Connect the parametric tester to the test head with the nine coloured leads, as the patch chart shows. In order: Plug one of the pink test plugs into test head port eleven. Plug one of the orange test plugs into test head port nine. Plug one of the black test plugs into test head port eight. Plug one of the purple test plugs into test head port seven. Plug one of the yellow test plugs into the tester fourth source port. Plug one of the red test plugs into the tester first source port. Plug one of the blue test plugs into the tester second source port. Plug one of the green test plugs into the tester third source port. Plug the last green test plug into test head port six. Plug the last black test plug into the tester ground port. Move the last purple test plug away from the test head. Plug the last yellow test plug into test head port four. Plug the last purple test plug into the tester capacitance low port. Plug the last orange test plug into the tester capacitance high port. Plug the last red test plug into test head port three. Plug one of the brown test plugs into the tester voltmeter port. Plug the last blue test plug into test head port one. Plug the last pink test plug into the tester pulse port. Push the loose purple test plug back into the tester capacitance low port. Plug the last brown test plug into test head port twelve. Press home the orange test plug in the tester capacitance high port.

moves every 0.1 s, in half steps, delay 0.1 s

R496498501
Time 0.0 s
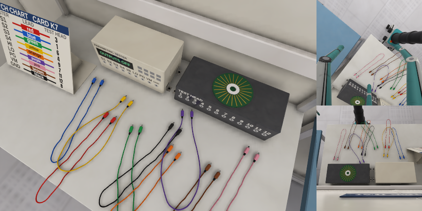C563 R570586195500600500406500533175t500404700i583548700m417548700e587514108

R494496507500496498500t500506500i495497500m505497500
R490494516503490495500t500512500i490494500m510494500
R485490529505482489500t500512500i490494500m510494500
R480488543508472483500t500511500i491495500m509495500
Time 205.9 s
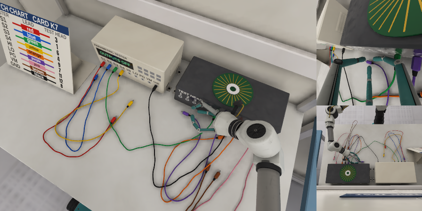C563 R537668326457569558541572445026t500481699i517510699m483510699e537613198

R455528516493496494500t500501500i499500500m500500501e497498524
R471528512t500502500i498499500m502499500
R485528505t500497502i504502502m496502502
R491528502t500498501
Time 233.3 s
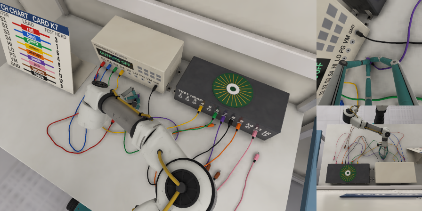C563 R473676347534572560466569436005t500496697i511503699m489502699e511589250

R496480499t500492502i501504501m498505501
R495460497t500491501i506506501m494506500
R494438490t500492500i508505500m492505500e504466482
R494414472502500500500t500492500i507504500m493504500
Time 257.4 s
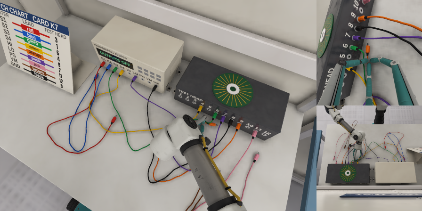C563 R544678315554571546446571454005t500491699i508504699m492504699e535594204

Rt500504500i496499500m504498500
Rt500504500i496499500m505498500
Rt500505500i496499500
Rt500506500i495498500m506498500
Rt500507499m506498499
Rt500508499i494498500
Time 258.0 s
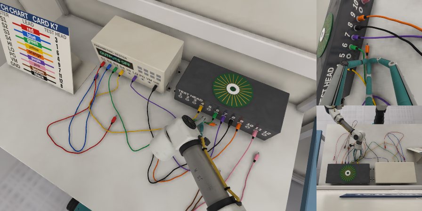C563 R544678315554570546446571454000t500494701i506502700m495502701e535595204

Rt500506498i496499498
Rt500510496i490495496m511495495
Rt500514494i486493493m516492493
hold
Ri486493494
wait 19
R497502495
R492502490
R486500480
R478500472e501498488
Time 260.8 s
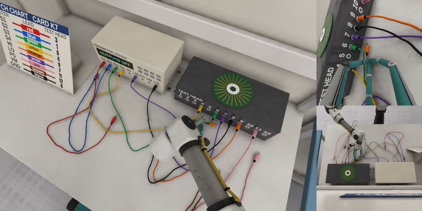C563 R544678314554570546446571455000t500495701i505502700m496501701e535595203

R471500465e503496480
R468500460
R465500455
R462500450
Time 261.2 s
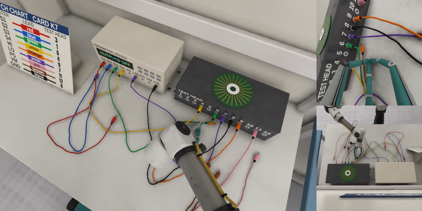C563 R540678309554570546446571455000t500495701i505502700m496502701e536594201

R462500452t500505498i494497498m506497497
R461500454t500503498i496498499m504499498
R465500457
R470500462t500506497i493498497m506498497e503498480
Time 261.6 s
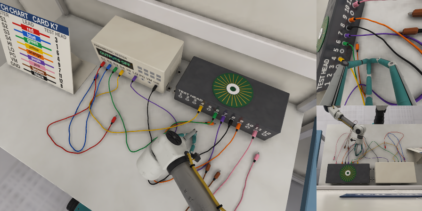C563 R534678302554570546446571455000t500494701i505502700m495502700e536595196

R476500470t500507497i492497497m508497497e499496485
R483500478e498498489
Rm508498497e500500492
R492498492
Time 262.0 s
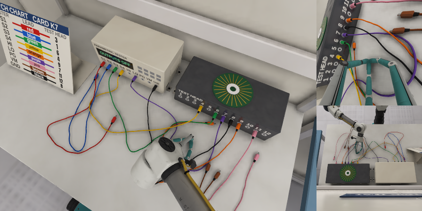C563 R531678297554570546446571455000t500494700i505502700m495502700e536594194

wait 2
Ri493498497
Rm507498497
R501492504t500505498i494499498m505499498
R507480514t500498499i501502499m499503499
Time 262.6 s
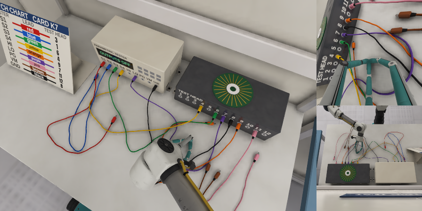C563 R531678297554571546446571454000t500494700i505502700m495502700e536594194

R516474528t500490500i508506500m492506500
R526476541t500488500i510506500m490507500
R530484548m492505500
R535490553t500497500
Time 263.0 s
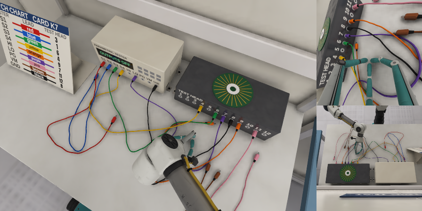C563 R533675300554571546446571454015t500485700i511507700m489507700e536593195

R535494555m499500500
R537496554m500499500
R535496553t500501500i499499500e495496532
R537496554m501499500
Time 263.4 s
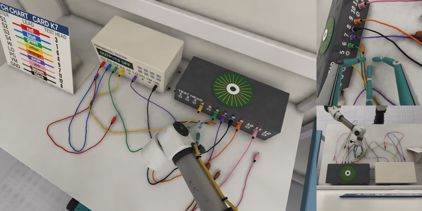C563 R539674309554571545446570454023t500482700i515509700m485509699e536593200

R530498548t500501500
R523504534
R512510521
R504514509m500499500
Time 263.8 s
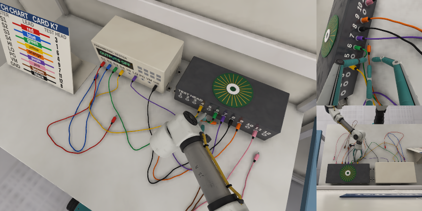C563 R544675317554571545446571454020t500485699i514508700m486509699e535592205

R499514504
hold
Rt500498501
hold
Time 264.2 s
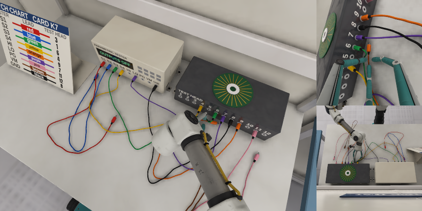C563 R545677318554571546446571454019t500485699i514508700m486508699e534594206

Ri500501500
hold
R498500500t500499500
R498496500
R498490498i500502500
R498486498
R498484500m500501500
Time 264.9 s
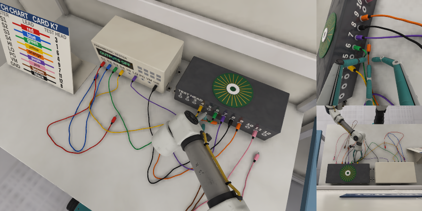C563 R545676318554571546446571454020t500483700i514509699m486508699e535594206

R501488506i500499500
R501492513
R504496517
R504498519
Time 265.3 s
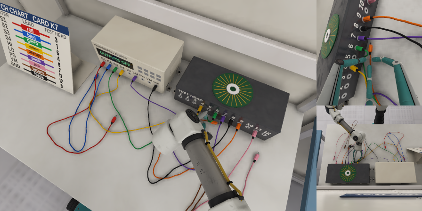C563 R546675319554571546446571454020t500484699i514508699m486509699e534593206

hold
Rm500499500
R499502504
R498506502m500498500
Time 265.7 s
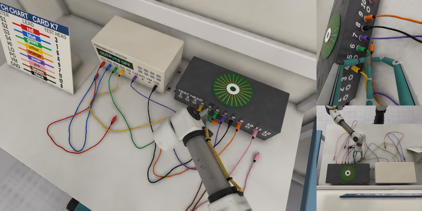C563 R546675321554571546446571455020t500484699i514508699m486509699e534593208

R498510502
R498510502
R498508502
Rt500498501
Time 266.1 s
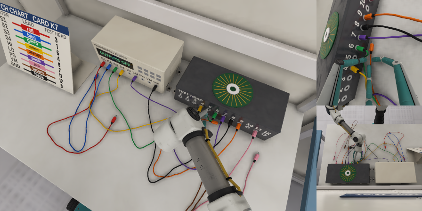C563 R547676321554570546446571455019t500484699i514508699m486507699e534594208

hold
hold
R496504499t500502500i498499500m503500500
R494506499t500505500i496498500m504499500
R493508496t500505500i496498500
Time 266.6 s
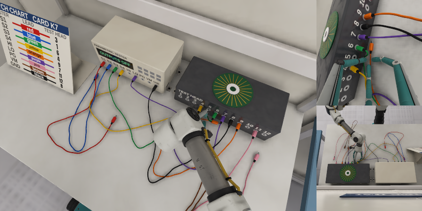C563 R546677321554570546446571455016t500486699i513508699m487506699e534594208

R493508496t500504500i496497500m504500501
Rt500505500i496497500m504500501
Ri496498500m504501501
R495502495t500504500i496498500m505501500
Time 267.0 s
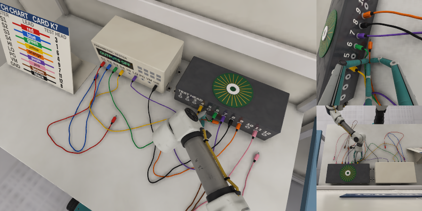C563 R546677321554570546446571455004t500492699i508504699m491501699e534594208

R494502490t500505500i496498500m505501500
R489502483i496498500m506501500e502498490
R485502476t500506500i495497500m506501501e503498486
R479502468t500507499i494497499m506500500e504500481
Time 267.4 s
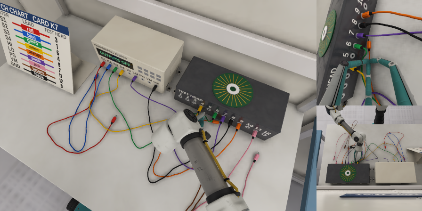C563 R545678319554570546446571455000t500494700i505503700m493500700e534594208

R474502463i494496499m508499499e505502477
R471502458t500507497i494497497m507500497e503500478
R468502454t500511495i489493495m513497495
R466502453t500514494i486492493m516495493
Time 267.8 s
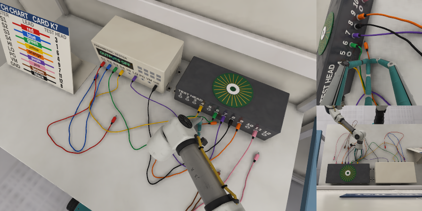C563 R541677314554570546446571455000t500494701i504503701m493500700e535594205

R466502451m516495494
R467502449
R464502451
R466502453
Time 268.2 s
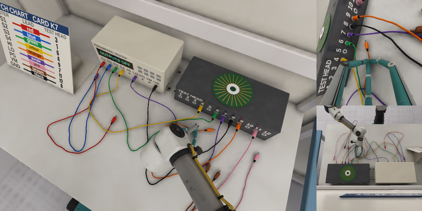C563 R536678307554570546446571455000t500495700i503503700m494500700e536594200

R467502456
R472502461e503498478
R475502466e503502480
R480502473e501500486
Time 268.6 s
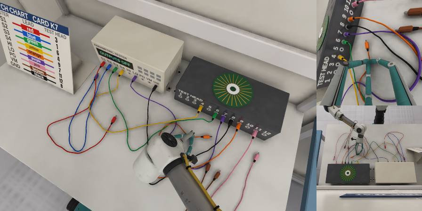C563 R532678300554570546446571455000t500495700i503503700m494500700e536595196

R484502480
hold
hold
hold
